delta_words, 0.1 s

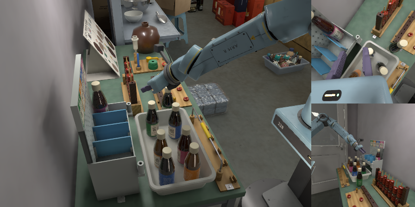R -18 458 713, -65 62 45, 57 1 82, 42. Base. Camera 726, -1 61 79, 100 2 0

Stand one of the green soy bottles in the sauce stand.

R right 17 down 21 near 1 cw 9 B500500500
